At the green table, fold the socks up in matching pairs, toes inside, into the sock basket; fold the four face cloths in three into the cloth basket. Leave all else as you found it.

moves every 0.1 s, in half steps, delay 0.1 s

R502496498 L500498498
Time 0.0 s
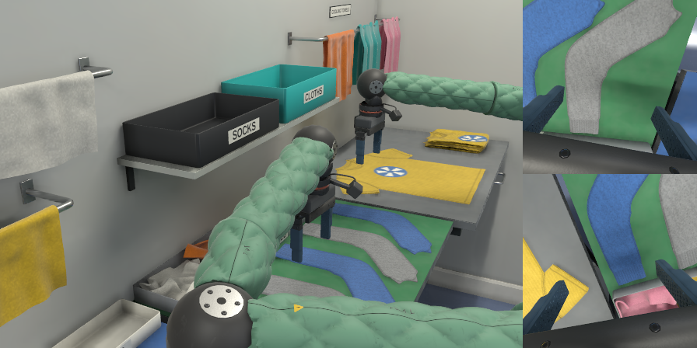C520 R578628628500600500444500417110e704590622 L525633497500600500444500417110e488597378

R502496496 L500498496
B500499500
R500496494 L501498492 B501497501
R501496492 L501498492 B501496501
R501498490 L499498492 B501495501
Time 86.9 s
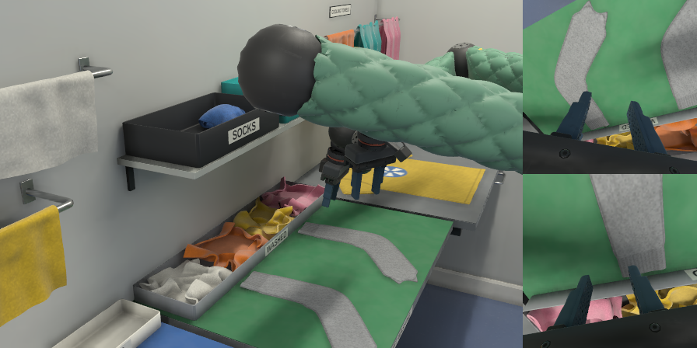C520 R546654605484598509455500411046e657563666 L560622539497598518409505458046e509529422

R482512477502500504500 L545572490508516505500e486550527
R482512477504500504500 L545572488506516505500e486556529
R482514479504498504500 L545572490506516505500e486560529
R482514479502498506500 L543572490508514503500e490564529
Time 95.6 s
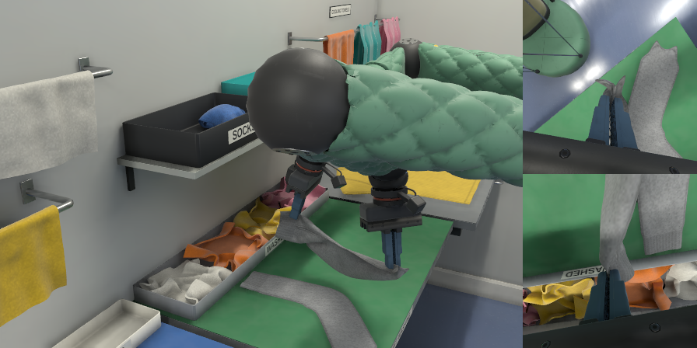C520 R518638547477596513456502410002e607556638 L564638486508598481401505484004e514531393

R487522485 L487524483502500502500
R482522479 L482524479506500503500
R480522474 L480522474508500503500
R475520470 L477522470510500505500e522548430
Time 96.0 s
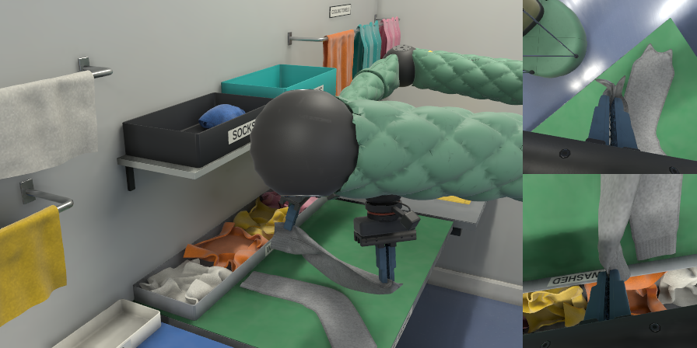C520 R515644543477597513457502410002e603559634 L560644481507598484401504484004e515541384

R473520468e465522465 L475522470510500505500e526564420
R473522468e465520463 L473524468512500505500e532554423
R473520470 L473522470512500505500e534538425
R476524476 L476524474515500507500e536534431
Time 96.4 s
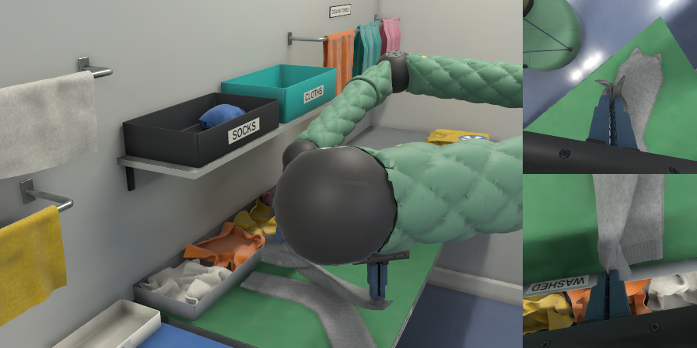C520 R508649536477596513456502410002e596563627 L554649474504600492401503484004e520550367

R480526476 L478524476517498507500e542542428
R480524478 L480524478518500505500e548550426
R480524476 L480526476518500505500e552550425
R480526478 L480526476518500505500e551536434
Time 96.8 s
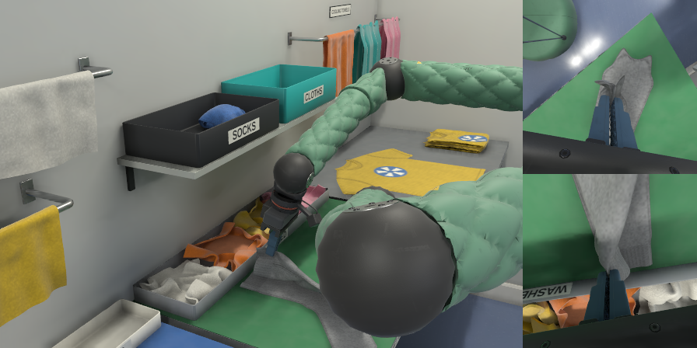C520 R503655531477596513456502410002e591566621 L549655469501600504401501484004e529559352

R482524477 L482524479519498507500
R487526483 L487524483518500505500
R489526489 L489524487518500505500
R491524491 L493524491518500505500
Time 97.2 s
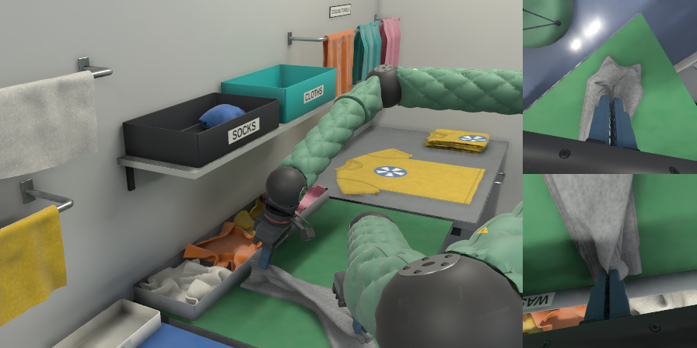C520 R499661527477596513456502410002e587571616 L545661465498599517401500484004e540565338

R495522492 L496522494518500503500
R500522496 L498520496514500503500
R502520500 L500518500510500503500
R502516502 L504516504e500512498
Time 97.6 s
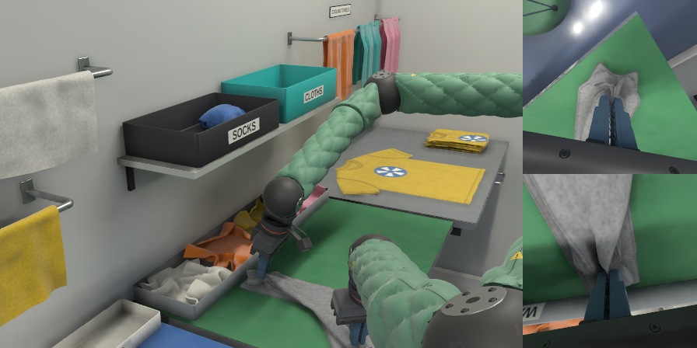C520 R498666525477596513456502410002e586575614 L544666464496596528401500484004e547568331

R504514504 L504514502504500500500e502516500
R504514504e493512489 L504512502
R504510502 L504510502
R502504500
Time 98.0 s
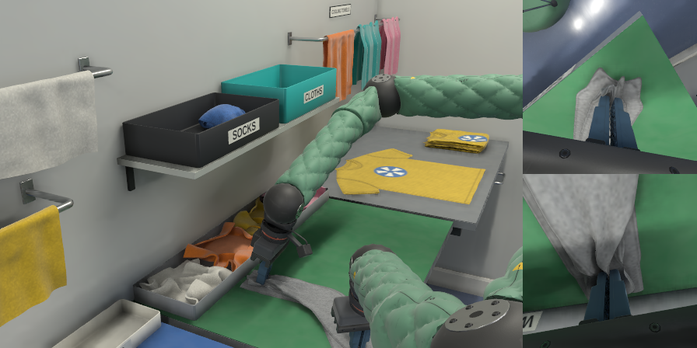C520 R498669526477596513456502410002e586577613 L544669464496595531401501484004e549570330

L502502500
hold
hold
R504502500500500500540 L502500502500500502540
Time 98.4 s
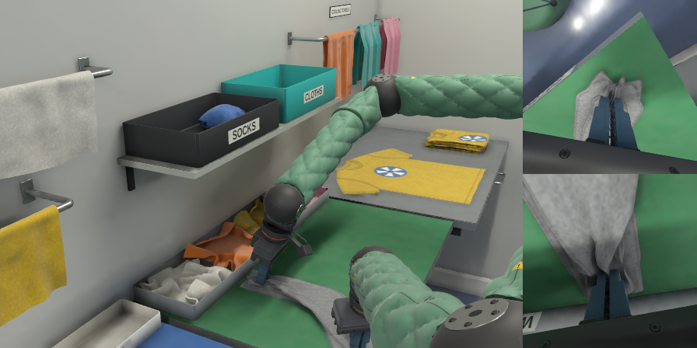C520 R498670526477596513456501410002e586577613 L544670464496595531401501484004e548571330

R504502500500500500540 L502500502500500502540
R502502502500500500540 L502500500500500500536
R502502502500500500523
hold
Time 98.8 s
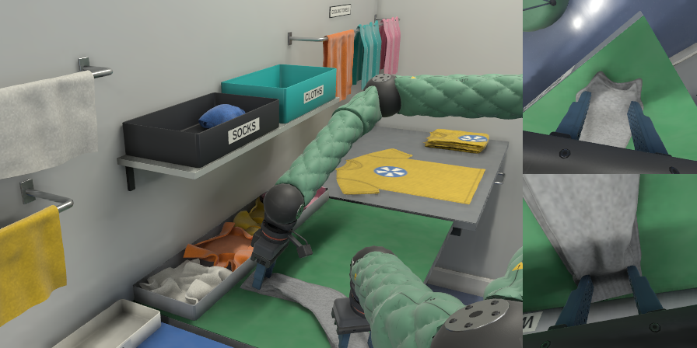C520 R498670526477596513456501410047e586577613 L544670464495595531401500484047e548571330

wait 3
R504490498 L504492500502498502500
R506476498 L504486498504498502500
R508466497 L504480498506500502500
R508464499 L504478500506502502500
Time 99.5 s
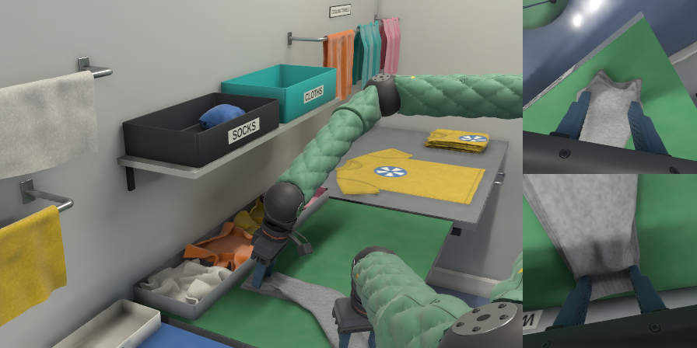C520 R499668526477596513457502410048e586576613 L544669464495594533401500483048e550571329

R506476500 L504484500
L502494500502500500500
hold
hold
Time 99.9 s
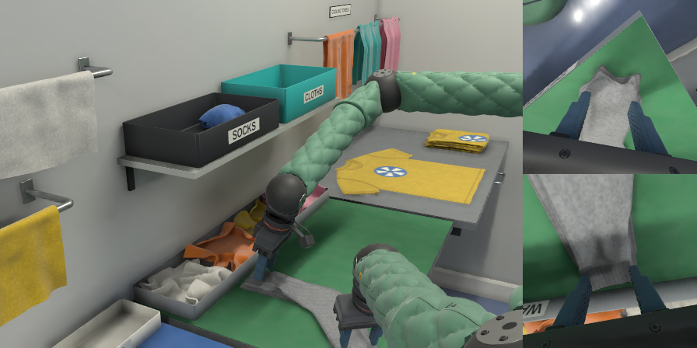C520 R499663525477596513456502410048e586574614 L544666463494593536401500484048e553570326

hold
hold
R504494502 L504496502
R504496504 L504498506
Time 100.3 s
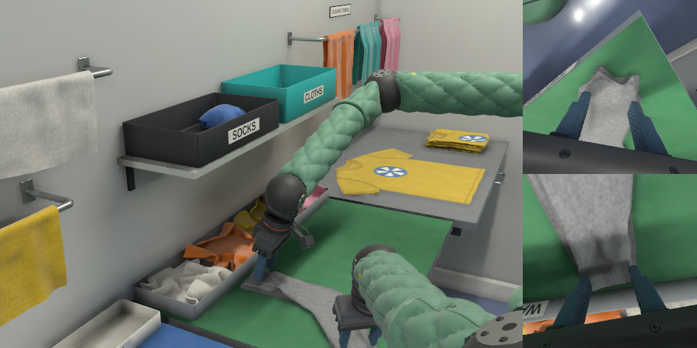C520 R499664525477596513456502410048e586574614 L544666463495593536401500484048e553570326

hold
hold
hold
hold
R524484528498502498512e516492523 L504496498502500502532
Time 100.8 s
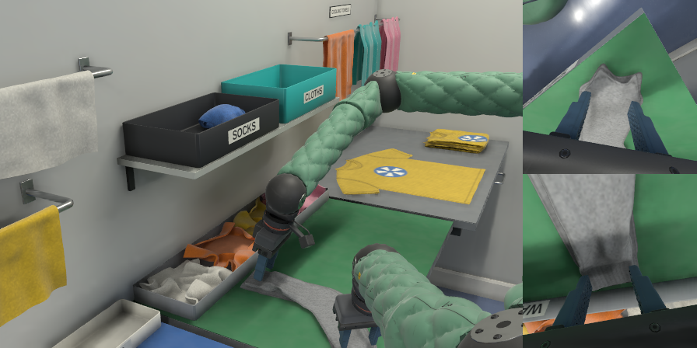C520 R499664526477596513456502410048e587574615 L544666464495593536401500484048e552570327

R547474556496504496500e534486547 L504496498504498502500
R556468572496504494500e547482562
R556472570496502494500 L504498500504500502500
R554470568498502494500 L502498498504500502500
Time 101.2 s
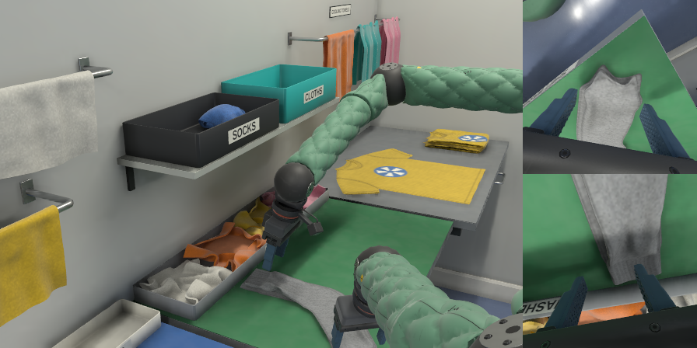C520 R507660535479597511455501411060e594570624 L545666464494593537401500483080e554571326

R554470566498504494500 L502498496504498500500
R554472566498504494500e552486552 L504498498504498500500
R554476566496504494500e552486550 L504498498504498502500
R556478568e556488548
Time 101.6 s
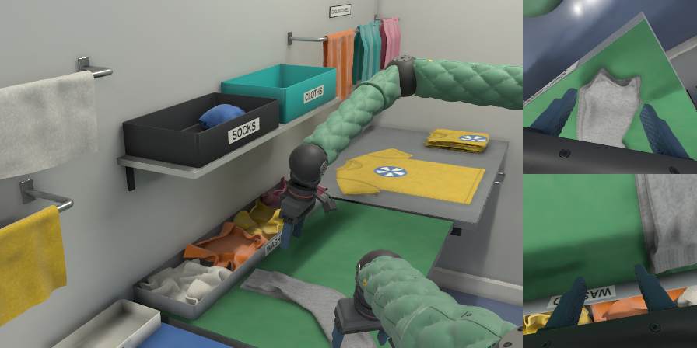C520 R518654549483598510453500412060e606567637 L545666463493591540402500482080e556571323

R556482568498500496500e558496545 L502500500502500500500
R556486568498500494500e562496547 L502502502
R556490568498500494500e562496543 L502504500
R554490566498500496500 L502502500
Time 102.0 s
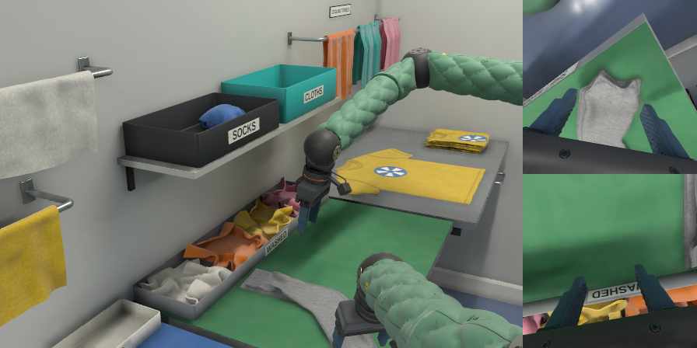C520 R529651563486599507452500412060e620564648 L545667463493591542402500482080e557571323

R554490566498500496500 L502502500
R551488564498500494500 L502502500
R549490558e557498529 L502504500
R540492549500500496500e542494521 L502504500
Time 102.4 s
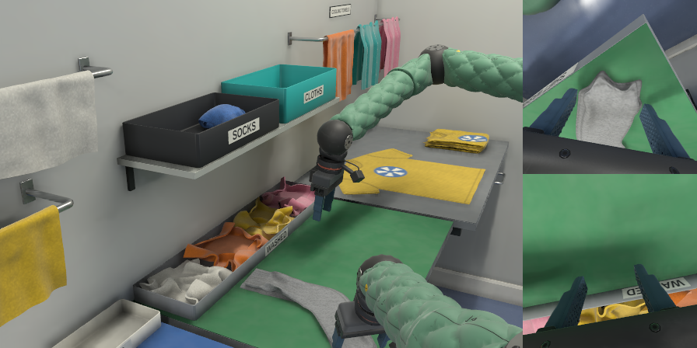C520 R540649576489599506452500412060e635563657 L545668463493591542402500482080e557571323

R531496538e533498515 L502504502e485498511
R525498530498502498500e527502512 L502506502
R522502528e527506512 L502510500
R520494526500500498500 L502502500
